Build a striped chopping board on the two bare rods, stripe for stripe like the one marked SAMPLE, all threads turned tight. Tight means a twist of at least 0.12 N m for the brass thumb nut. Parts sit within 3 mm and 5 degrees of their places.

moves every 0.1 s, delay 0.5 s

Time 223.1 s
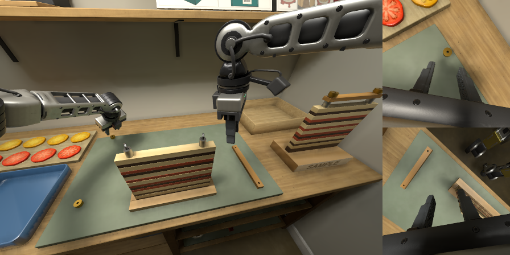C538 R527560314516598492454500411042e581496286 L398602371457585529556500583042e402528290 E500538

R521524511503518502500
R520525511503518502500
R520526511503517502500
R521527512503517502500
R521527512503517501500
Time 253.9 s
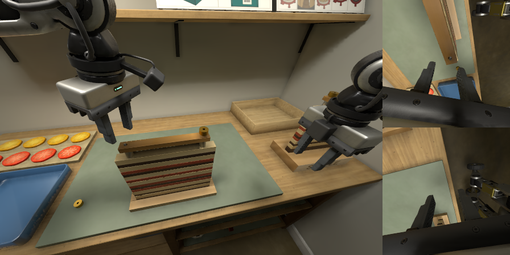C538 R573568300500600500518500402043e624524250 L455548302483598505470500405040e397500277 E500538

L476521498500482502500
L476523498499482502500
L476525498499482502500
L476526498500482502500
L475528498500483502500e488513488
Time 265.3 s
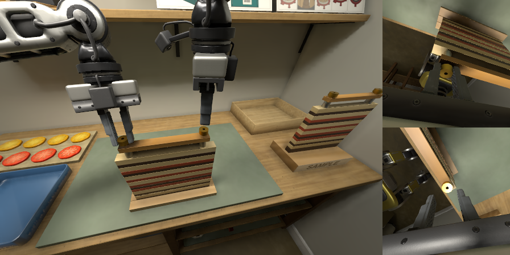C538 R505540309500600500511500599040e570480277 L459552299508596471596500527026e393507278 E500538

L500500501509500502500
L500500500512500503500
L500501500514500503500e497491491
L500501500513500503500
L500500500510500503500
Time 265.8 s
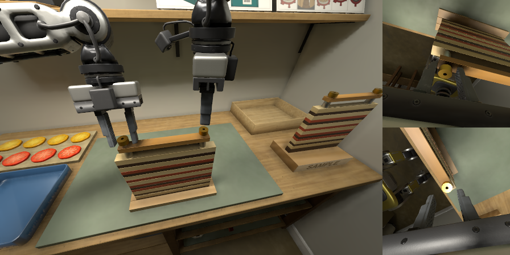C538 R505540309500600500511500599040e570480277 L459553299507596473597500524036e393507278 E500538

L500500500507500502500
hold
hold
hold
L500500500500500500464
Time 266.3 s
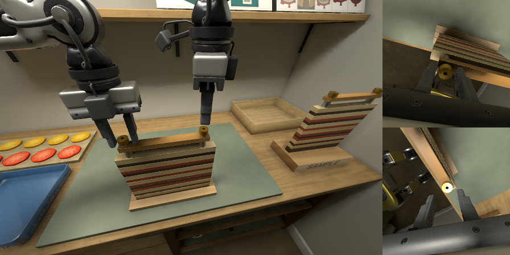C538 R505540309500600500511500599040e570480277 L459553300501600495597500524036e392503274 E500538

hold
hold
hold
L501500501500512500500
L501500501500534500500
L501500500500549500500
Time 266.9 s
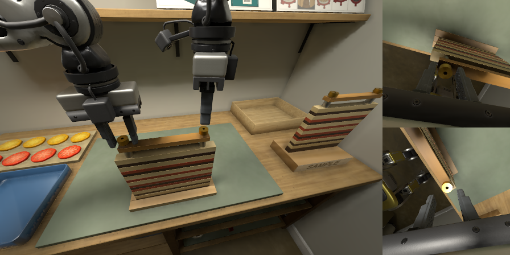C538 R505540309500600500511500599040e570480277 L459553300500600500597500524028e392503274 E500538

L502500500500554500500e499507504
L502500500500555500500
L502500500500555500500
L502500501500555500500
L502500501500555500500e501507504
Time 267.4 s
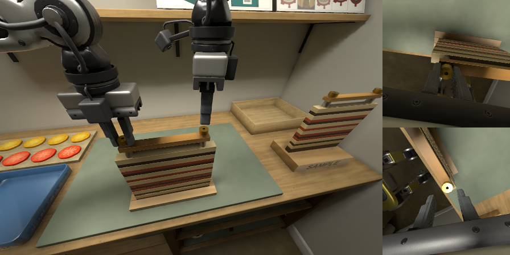C538 R505540309500600500511500599040e570480277 L458553300500600500600500501021e392504274 E500538

L502500500500555500500
L502500500500554500500
L502500500500555500500
L502500500500555500500e501506504
L502500500500555500500
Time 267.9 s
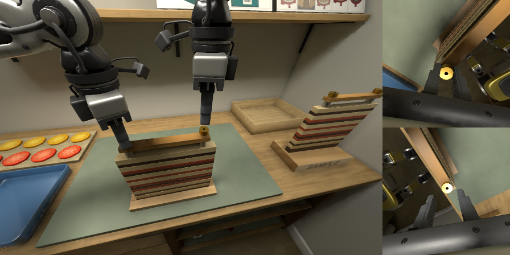C538 R505540309500600500511500599040e570480277 L458553300500600500554500416021e391509277 E500538

L502500500500555500500
L502500500500555500500
L502500500500555500500e502508504
L501500500500555500500e501499500
L501500500500554500500e500495498
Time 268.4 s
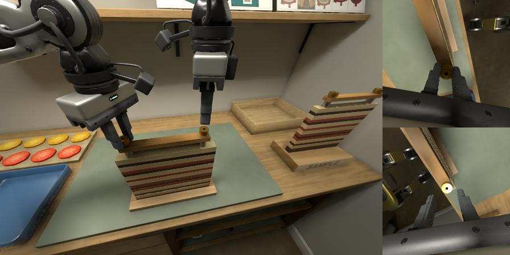C538 R505540309500600500511500599040e570480277 L458553300500600500456500410021e391513279 E500538

L501500500500542500500
L501500500500520500500
hold
L501500500500501500500
hold
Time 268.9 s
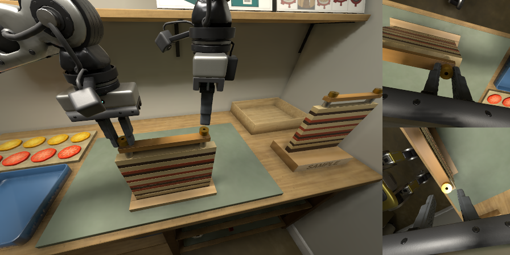C538 R505540309500600500511500599040e570480277 L459553300500600500400500491021e392517280 E500538

hold
R500508500
R500516501
R500521501
R500522500
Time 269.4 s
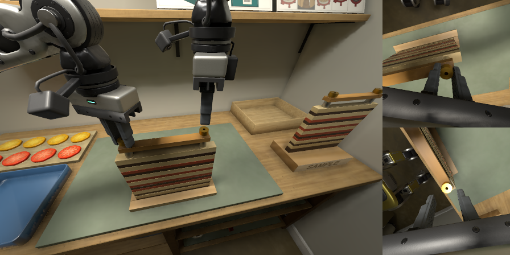C538 R505540309500600500511500599040e570480277 L459553300500600500404500529021e392517280 E500538

R500519500
R501515500
R501508500
hold
R500500500
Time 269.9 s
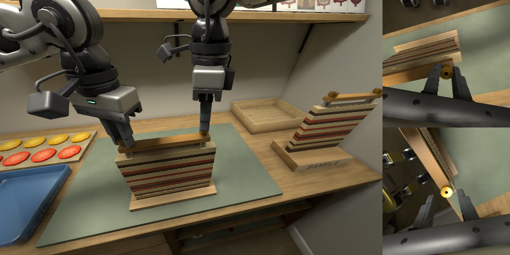C538 R505546309500600500511500599040e570481279 L459553300500600500404500529021e392517280 E500538

hold
R500500500500496500494 L501500500500496500513
R500500500500478500500 L501500500500477500500
R500500500500458500500 L500500500500457500500
R500500501500449500500 L500500500500449500500
R500500500500448500500 L500500500500447500500e498490495
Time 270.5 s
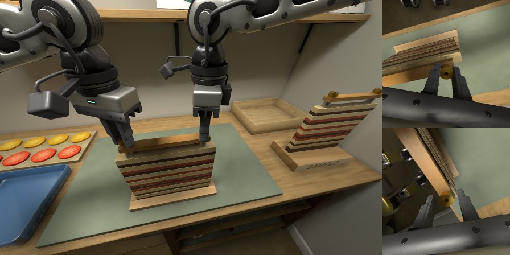C538 R505552309500600500511500599040e570483281 L459553300500600500404500529021e392517280 E500538

R500500500500448500500 L500500500500447500500
R501500500500447500500e504512507 L500499500500447500500
R500500500500447500500 L500500500500447500500
R500500500500447500500 L500500500500447500500
R500500500500448500500 L500500500500447500500e499490495
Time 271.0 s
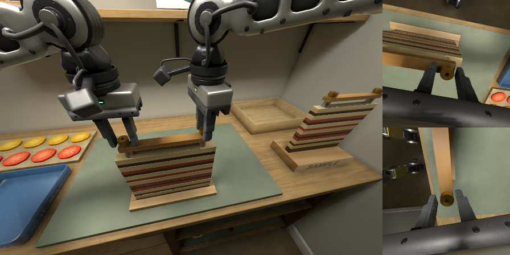C538 R505552309500600500459500591034e572488284 L459553300500600500403500476034e392515280 E500538

R500500500500448500500 L500500500500447500500
R500500500500447500500 L500500500500447500500
R500500500500447500500 L500500500500447500500
R500500500500448500500e501510505 L500500500501446500500e500490494
R500501500500448500500 L500499500501446500500
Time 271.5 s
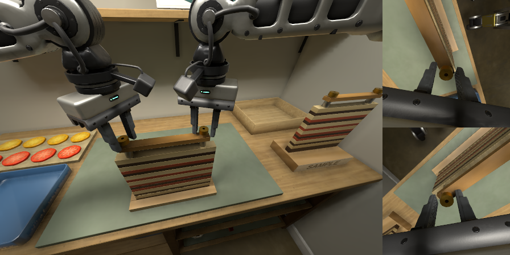C538 R505552309500600500401500515034e574495288 L459553300500600500468500405034e391510278 E500538

R500500500500447500500 L500499500500447500500
R500500500500447500500 L500500500500447500500e501490495
R500500500500447500500 L500501500500447500500
R500500500500447500500 L500500500500447500500
R500500500500447500500e499508503 L500500500500447500500e501489494
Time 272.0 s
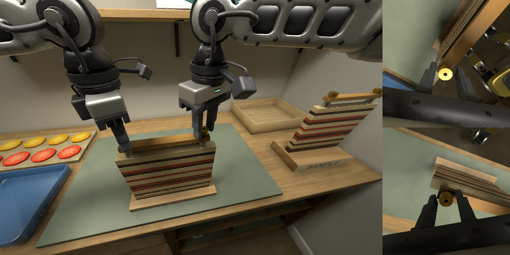C538 R505552309500600500433500426034e575502292 L459553300500600500563500423034e392505275 E500538

R500500500500448500500 L500500500500447500500
R500500500500448500500 L500500500500447500500
R500500500500447500500 L500500500500447500500
R500501500500447500500 L500499500500447500500e503488493
R500501499500447500500e500497499 L500500500500447500500
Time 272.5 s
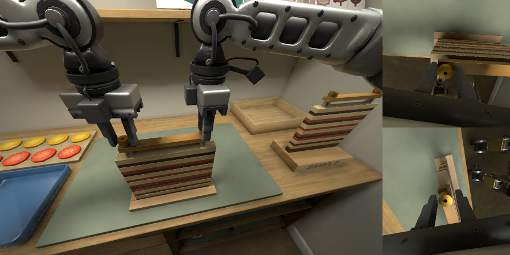C538 R505552309500600500536500407034e575509295 L459553300500600500598500522034e392499272 E500538

R500500500500447500500 L500500500500447500500
R500499500500455500466e500500500 L500500500500454500466
R500500500500492500500 L500500500500491500500
R500500500500531500500 L500500500500531500500
R500500500500549500500 L500500500500550500500
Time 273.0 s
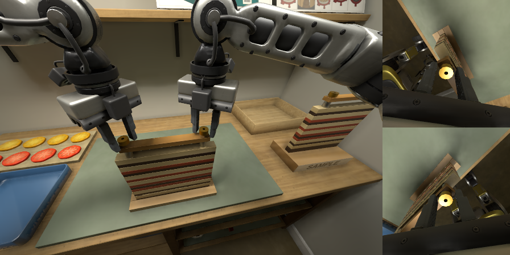C538 R505552309500600500595500470034e574514297 L459553300500600500543500590034e393495269 E500538

R500500500500553500500 L500500500500553500500e497509505
R500500500500553500500 L500500500500553500500
R501500500500553500500 L500500500500553500500
R501500500500553500500e501487495 L500500501500553500500
R501500500500553500500 L500500501500553500500
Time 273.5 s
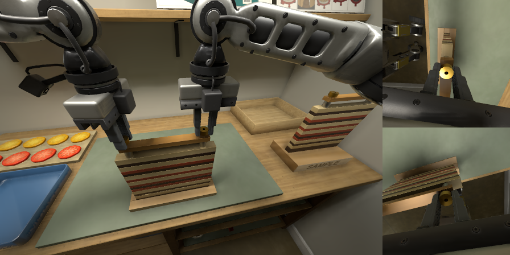C538 R505552309500600500600500505021e575512296 L459553300500600500509500600023e394493268 E500538

R501500499500553500500 L501500500500552500500
R501500499500553500500 L501500501500552500500e499507504
R501500499500552500500 L501500501500553500500
R501500499499552500500e499486493 L501500501500553500500
R501500499499553500500 L502500501500553500500
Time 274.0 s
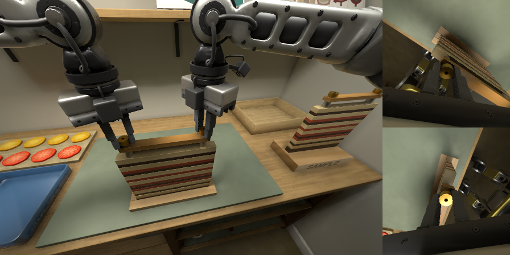C538 R505553309500600500549500413021e575505294 L459553300500600500593500537023e392500272 E500538

R501500499500553500500 L502500501500553500500
R501500499500552500500 L502500501500553499500e499507503
R501500499499552500500 L502500501500552499500
R501499499499553500500 L502499501500552499500
R501499499499553500500e496484491 L503499501500553499500
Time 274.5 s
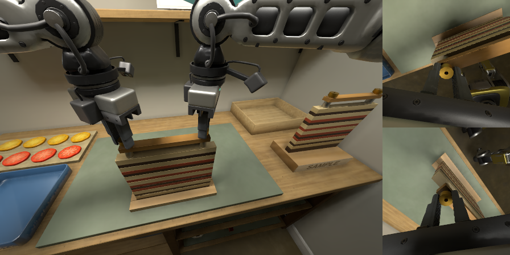C538 R505553309500600500463500407021e575500291 L458553299499600500587500451023e392504274 E500538

R500499498499553500500 L503500500500553499500
R500499498500553500500 L502500500500553499500
R500499499500552500500 L502499500500553499500e501507503
R500499499499552500500 L502499500499553500500
R499499499500553500500 L502499500499553500500
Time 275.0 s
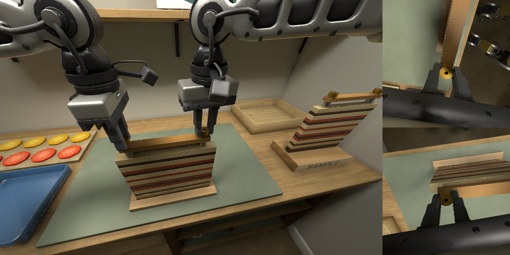C538 R505553309500600501402500481021e574494288 L458553300499600500506500400023e391509276 E500538

R499499499500553500500e490483488 L502499499500553500500e501506503
R499499499500553500500 L502499499500553500500
R499499500500549500500 L502499499499549500500
R499499500500530500500 L501499500499531500500
R499499500500510500500
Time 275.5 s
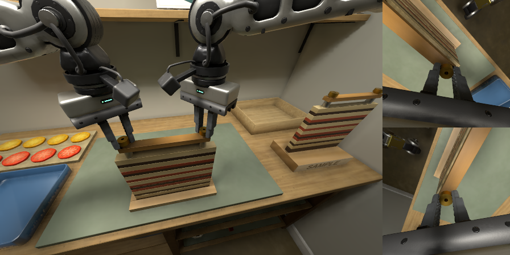C538 R505552309500600500438500579021e570484281 L458553300500600500414500449023e391514279 E500538

L501499499500502500500
R499499500500500500500
R499499500500496500513 L501499499500496499511
R499499500500477500500 L501499499500477499500e499494497
R500500500500457500500 L500499499500458500500
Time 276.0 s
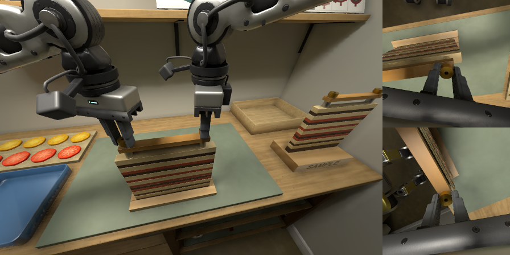C538 R505553309501600500510500600021e567478277 L458553300500600500403500523023e392517280 E500538

R500501500500449500500 L500500500499449500500
R501500500500448500500 L500500500499447500500e499491496
R500500500500447500500 L500500500500447500500
R500500500500447500500 L500500500501448500500
R500500500500448500500e505513508 L500500500500448500500
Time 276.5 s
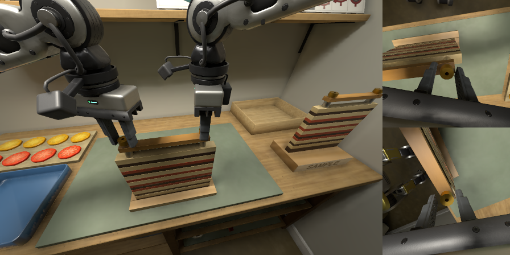C538 R505552309500600500497500600034e568479278 L459553300500600501401500510034e392516280 E500538

R500500501500448500500 L500500500500447500500e500489495
R500500500500447500500 L500500500500447500500
R500500500500447500500 L500500500500447500500
R500500500500447500500 L500500500500447500500
R500500500500448500500 L500500500500448500500e500490495
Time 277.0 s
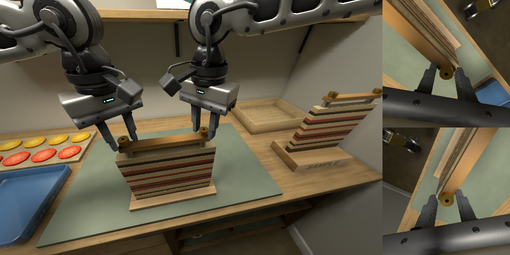C538 R505553309500600500415500553034e572488284 L459553300500600500436500423034e391512278 E500538

R500500500500448500500 L500500500500448500500
R500500500500447500500e501510505 L500500500500447500500
R500500500500447500500 L500500500500447500500
R500500500500447500500 L500500500500447500500
R500500500500447500500 L500500500500447500500e501489494
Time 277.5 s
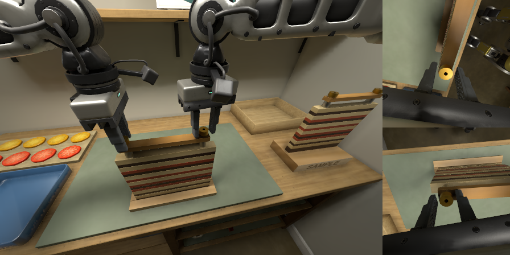C538 R505552309500600500414500448034e575497290 L459553300500600500540500408034e391506275 E500538

R500501500500448500500 L500500500501448500500
R500500500500448500500 L500499500500448500500
R500500500500447500500e500509504 L500500500500447500500
R500500500500447500500 L500500500500447500500
R500500499500447500500 L500500500500448500500e503488493
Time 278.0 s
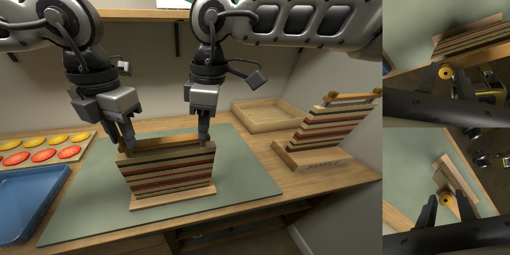C538 R505552309500600500487500401034e575502292 L459553300500600499597500474034e392503274 E500538

R500500500500447500500 L500500500500448500500
R500500500500448500500 L501499500500447500500
R500500500500448500500e498507503 L500500500500447500500
R500500500500454500466 L500500500500454500466
R500501500500491500500 L500500500500492500500
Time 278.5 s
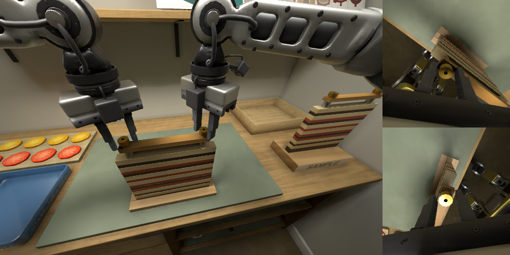C538 R505552309500600500576500435034e575508295 L459553300500600500574500567034e392498271 E500538

R500501500500531500500 L500500500500532500500
R500500500500550500500 L500500500500549500500e497509505
R500500500500553500500 L500500500500552500500
R501500500500553500500e501488495 L500500500500553500500
R501500500500553500500 L500500501500553500500
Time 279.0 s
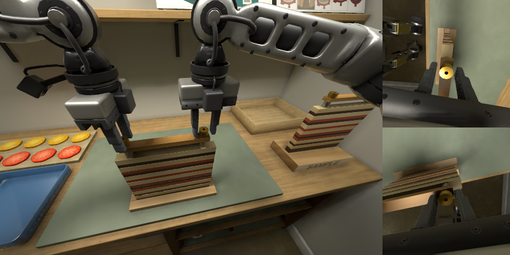C538 R505552309500600500597500525023e575513297 L459553300500600500488500599034e394492267 E500538

R501500500500553500500 L500500501500553500500
R501500500500553500500 L500500501500553500500e498508505
R501500500500553500500 L500500501500553500500
R501500499500553500500e500487494 L501500501500553500500
R501500499500553500500 L501500501500552500500
